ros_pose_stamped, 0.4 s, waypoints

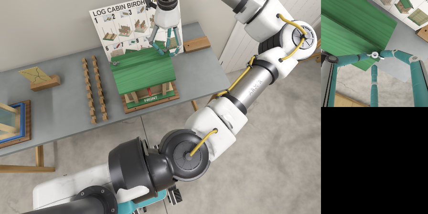R 429 -315 247, 0 0 -100, -3 -100 0, 29, tips 0 -19 200, 22 9 200, -17 10 199. Base. Camera 4 -156 792, 35 -9 -93, -33 -94 -3
pose: {position: {x: 0.4288, y: -0.3152, z: 0.2472}, orientation: {x: 1.000, y: -0.014, z: -0.001, w: 0.000}}
gripper: {position: 0.0292}
thumb: {thumb_x: 0.0000, thumb_y: -0.0194, thumb_z: 0.1997}
index: {index_x: 0.0219, index_y: 0.0094, index_z: 0.2005}
middle: {middle_x: -0.0173, middle_y: 0.0095, middle_z: 0.1992}
base: {forward: 0.0000, left: 0.0000, turn_left: 0.000}

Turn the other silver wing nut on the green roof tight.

pose: {position: {x: 0.4284, y: -0.3136, z: 0.2470}, orientation: {x: 0.994, y: -0.109, z: -0.002, w: 0.000}}
gripper: {position: 0.0142}
thumb: {thumb_x: 0.0000, thumb_y: -0.0206, thumb_z: 0.2002}
index: {index_x: 0.0047, index_y: 0.0124, index_z: 0.1965}
middle: {middle_x: -0.0173, middle_y: 0.0094, middle_z: 0.1991}
base: {forward: 0.0000, left: 0.0001, turn_left: 0.000}
